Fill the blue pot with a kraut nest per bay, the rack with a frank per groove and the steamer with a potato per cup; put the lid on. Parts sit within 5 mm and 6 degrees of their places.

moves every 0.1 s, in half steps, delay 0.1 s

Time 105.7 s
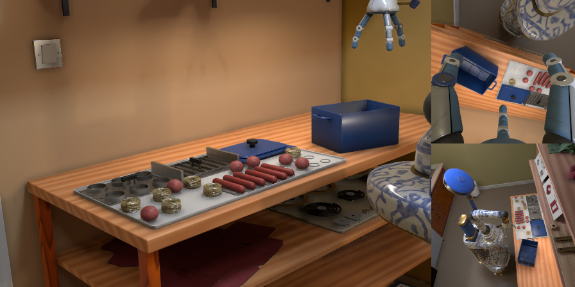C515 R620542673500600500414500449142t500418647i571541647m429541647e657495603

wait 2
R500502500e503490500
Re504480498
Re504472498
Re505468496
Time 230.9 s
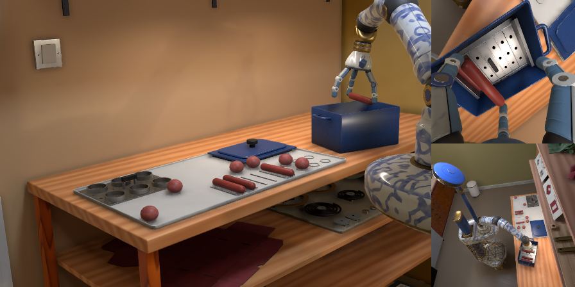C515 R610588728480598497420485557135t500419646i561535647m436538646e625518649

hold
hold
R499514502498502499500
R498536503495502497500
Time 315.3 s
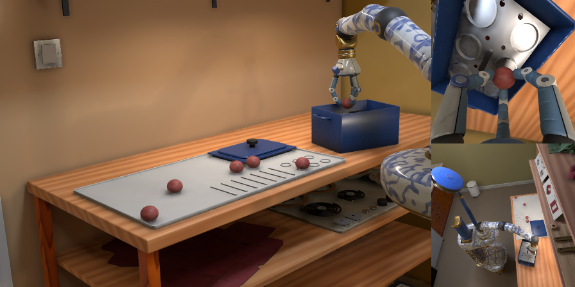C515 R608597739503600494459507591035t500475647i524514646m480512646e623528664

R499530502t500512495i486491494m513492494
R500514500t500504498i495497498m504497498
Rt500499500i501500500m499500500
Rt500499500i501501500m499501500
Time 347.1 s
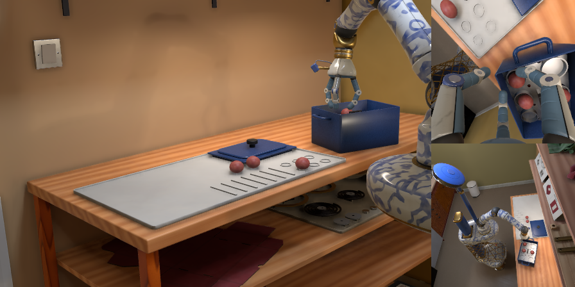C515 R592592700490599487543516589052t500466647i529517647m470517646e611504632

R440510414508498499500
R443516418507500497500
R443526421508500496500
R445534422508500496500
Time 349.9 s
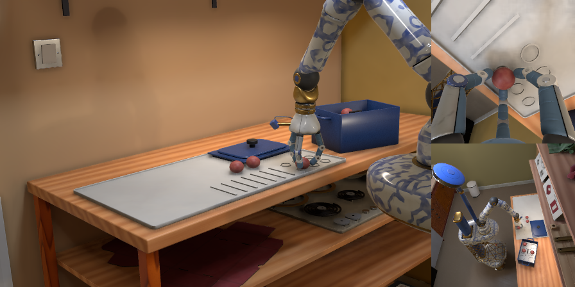C515 R558624654496600503542498591040t500471647i525515647m477513647e592500610

R500496500t500522490i473484485m526485485
R500482503t500519492i477487488m522487488
R503466507t500514494i483490492m515491492
R510444524502494501500t500512495i485490492m513491493
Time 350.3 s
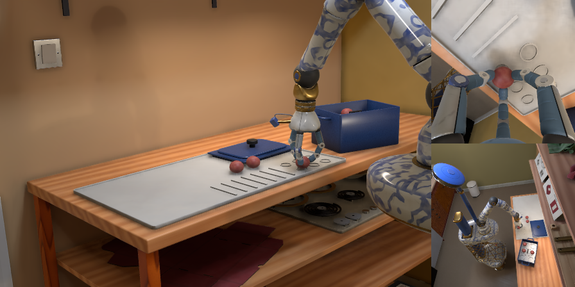C515 R558622654496600503542498591031t500475645i521513645m481511645e593499609

R519428543502488501500
R526426560500484503500
R531434571499482502500t500515494i482489491m516490492
R535438576499480502500t500517493i480487489m518488490
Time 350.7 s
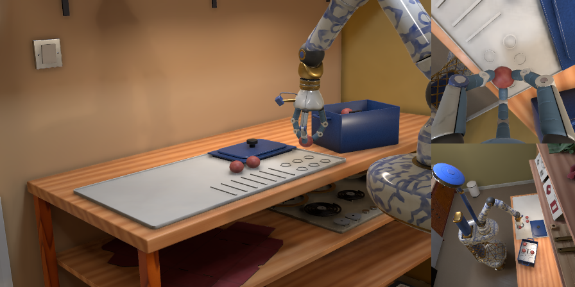C515 R563607665494600504533498594031t500475645i521513645m481511645e601494609

R537442577500480503500t500515494i481488490m517489491
R537448580502478504500t500513495i484490492m514491493
R537456582502478504500t500514494i482488491m516490491
R540466589502476504500t500517493i480487489m519488490
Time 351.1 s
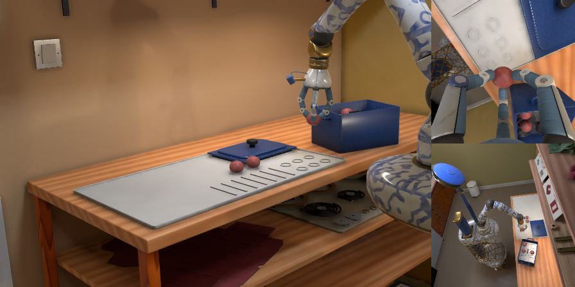C515 R571594682491600503518498598031t500475645i521513645m481511645e607494614

R541476592502476504500t500519491i478486487m521487487
R541488592502476504500
R542494593503474502500
R544498594503474502500i478485487
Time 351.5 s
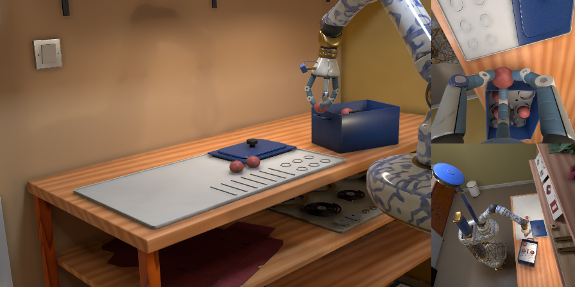C515 R580590702488599502499498600031t500476645i521513645m481511645e610499626

R542500593504476505500
R542500590504476505500
R537498582505478503500
R527498563505484503500
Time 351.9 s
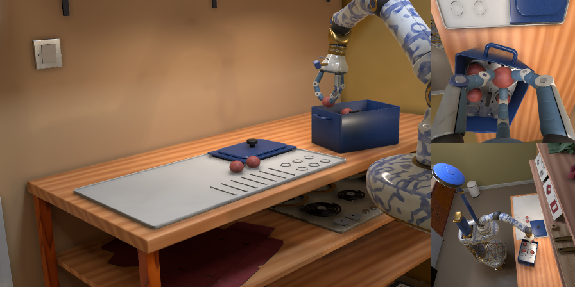C515 R590589723484599501480496598031t500476645i521512645m481511645e615511642

R516500540503490502500
R508500520502494501500t500516493i481487489m518488490
Rt500512495i485489492m513491493
R500498500
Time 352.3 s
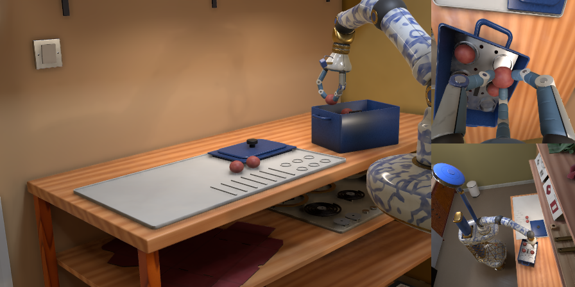C515 R593589730483599502473494596031t500476645i521512645m481511645e618520650

hold
R500502500
R499518502
R498534503
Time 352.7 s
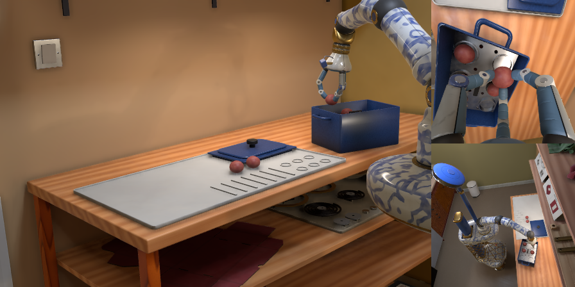C515 R593590731483598502473493596031t500475645i521512645m481511645e618520650

R494550505
R491558506
R492550504
R496530502t500510496i489492494m510493495
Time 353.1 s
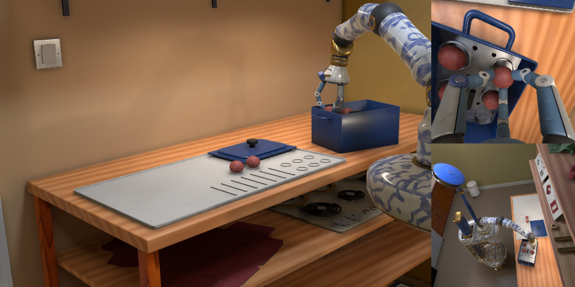C515 R591601732483599502473494596031t500475645i521512645m481511645e617524652

R498514499t500503499i496497499m503497499
Rt500499500i501500500m499500500
Rt500499500i501501500m499501500
Rt500498500i501501500m498501500
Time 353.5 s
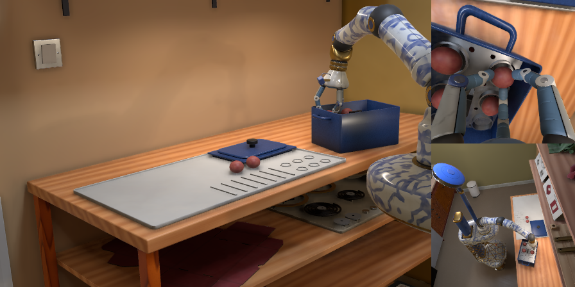C515 R591603732483598502473493596034t500474645i522513646m480512645e617525653

Rt500498500i501501500
hold
Rm499500500
hold
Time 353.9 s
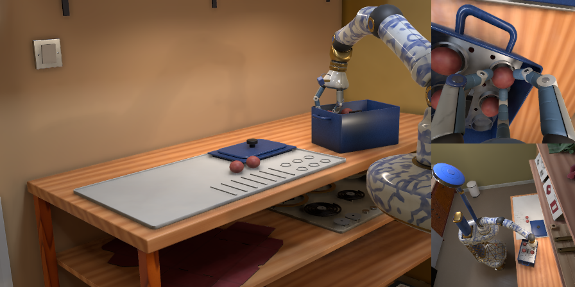C515 R591604732483598502473494596038t500472646i524514646m479513645e617526653

hold
R500496500
R502480501
R503462500i501500500m498501500
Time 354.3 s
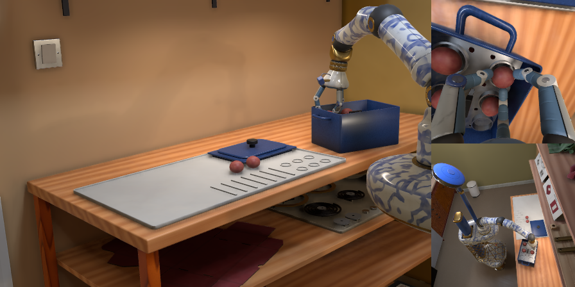C515 R591603732483599502473494596038t500472646i524514646m478513645e617525653

R513450492t500499501m497502501
R517446483t500496501i504502501m495503501
R494462467501500498500t500495501i505503501m494503501
R463484452501498496500
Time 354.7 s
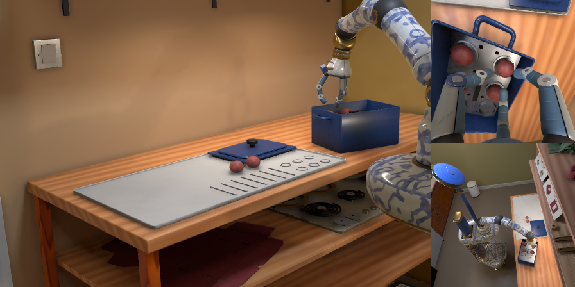C515 R593593729483598502473493596044t500469646i526515646m474515646e618520650

R439496440500498493500
R429500433500498493500t500499500
R424502430500498493500m499501500
R423504429500498493500
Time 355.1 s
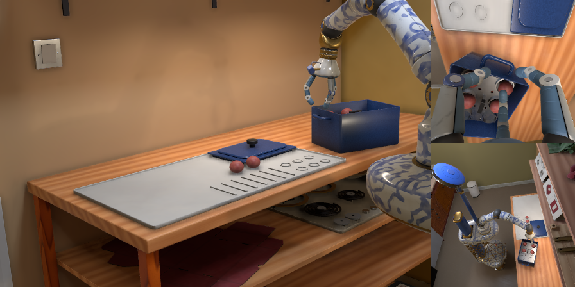C515 R582592718487599503472493596051t500467647i529517647m471516646e612511640

R424508430500498493500
R424512430501498496500e457486457
R424518430501498496500
R426522431500498493500
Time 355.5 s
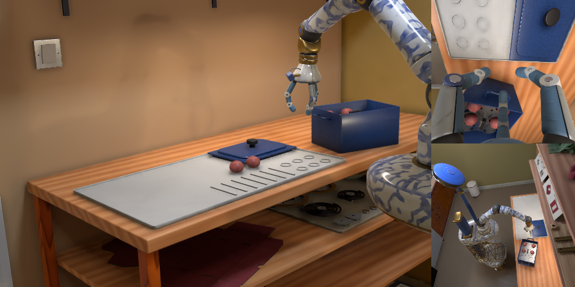C515 R563594700492600504470494595052t500466647i529517647m470517646e603506630

R428526432500498493500
R428528432500498493500
R427530434
R428530435501498496500
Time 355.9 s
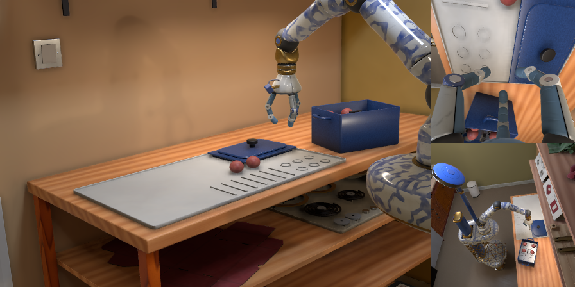C515 R547600685498600504468495595052t500466647i529517647m470517646e593506623

R429530433500498493500
R428532432500498493500
R430530436501498496500
R436526441501498496500
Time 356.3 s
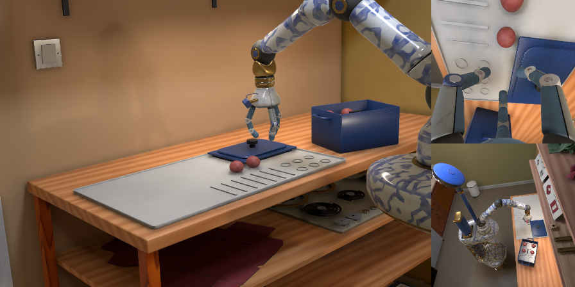C515 R531607670503600504467497594052t500466647i529517647m470517646e584511617

R455520456
R471514472501500498500
R485506487
hold
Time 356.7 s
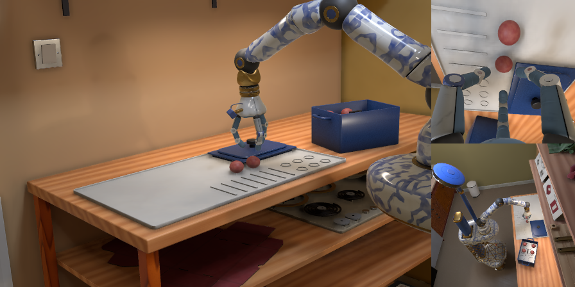C515 R522611662505600505466497594052t500466647i529517647m470517646e577515613

hold
hold
R502514501
R502530501
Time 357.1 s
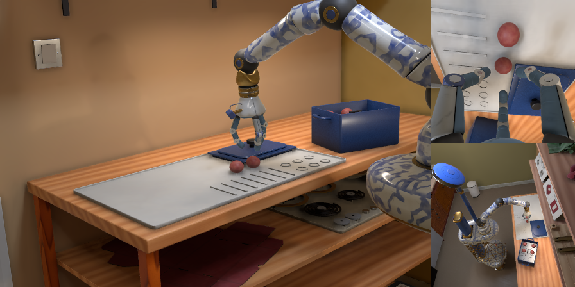C515 R522612662505600505466497594052t500466647i529517647m470517646e576516613

R500544500
R500550500t500503500i497498500m502499500
R502544501t500505500i495497500m504498500
R502528501t500505500
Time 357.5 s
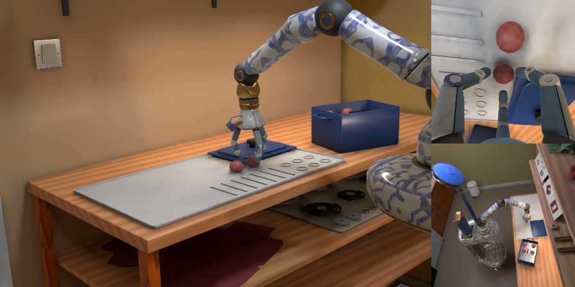C515 R522620662505600505466497594051t500467647i529517647m471517646e574520614

R500514500t500505500i495497500m504498500
Rt500501500i500499500m504498500
hold
Rm504498500
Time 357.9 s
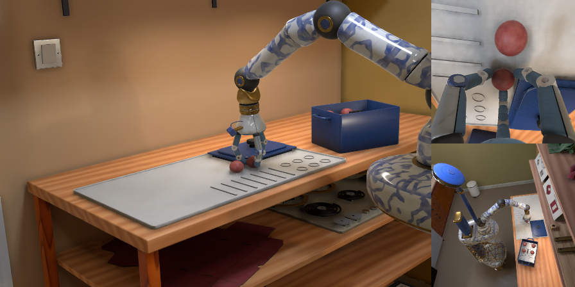C515 R522624662505600505466497594041t500471647i525515647m476514646e573521615

Rm504497500
Rt500505499i494496498m504497499
Rt500513495i483490492m514492493
Rt500517493i479488490m518489490
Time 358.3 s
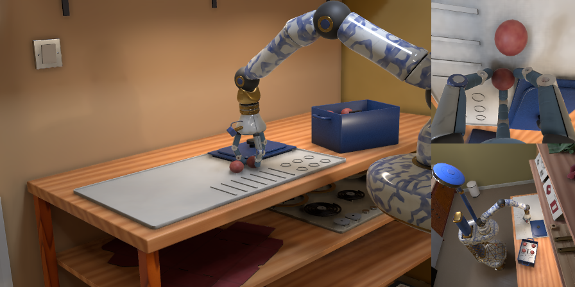C515 R522624662505600505466497594039t500471647i525514647m478513647e573521615

R500496500
R502478501
R508458506t500515494
R530444523501498498500
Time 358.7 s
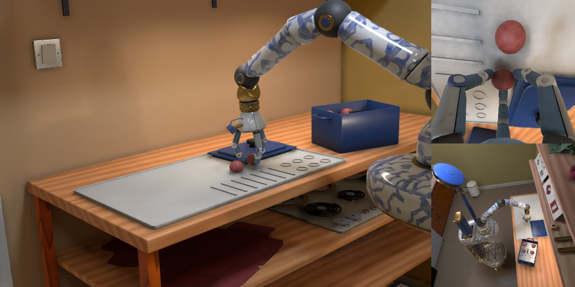C515 R522621662505600505466497594037t500473646i523514646m479513646e574520614

R551438543501496498500
R569442555501496498500
R577452561501494498500
R577454564502494497500
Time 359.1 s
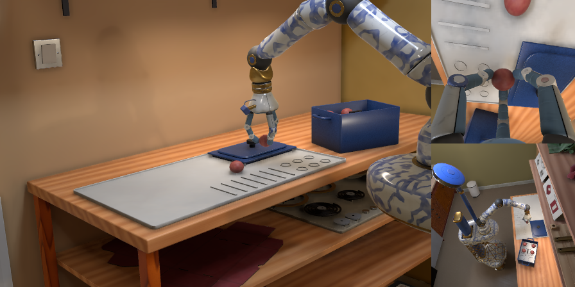C515 R534609672505600506463496593037t500473646i523514646m479513646e581512616

R577456564502496497500
R579456565502494497500
R577456564502494497500
R577458564502496497500i482488491
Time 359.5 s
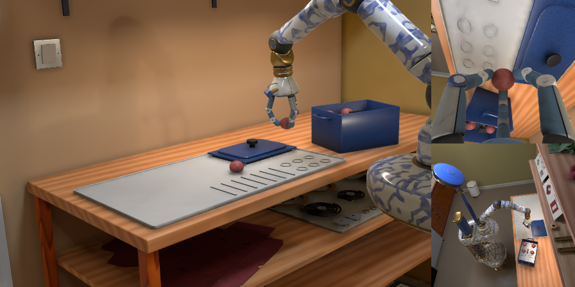C515 R551599686507599508459495591037t500473646i523514646m479513646e591506620

R581462566502496497500
R582468567501494498500
R582476567501494498500
R584484569504494498500
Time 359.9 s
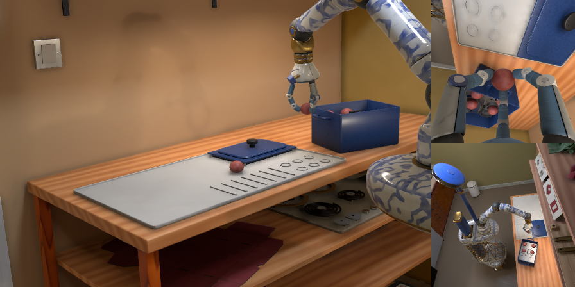C515 R569591701507599510455495589037t500473646i524513646m479513646e599504625

R584490569504494498500
R584494569502494497500
R586498570502494497500
R586500570504494498500
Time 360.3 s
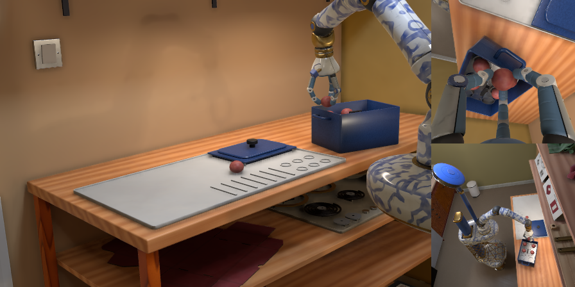C515 R588589716509599512451494587037t500473646i524513646m479513646e606507633

R584500569504494498500
R584498569504494498500t500516494i480488491m518489491
R584498569502494497500
R581498566503494495500
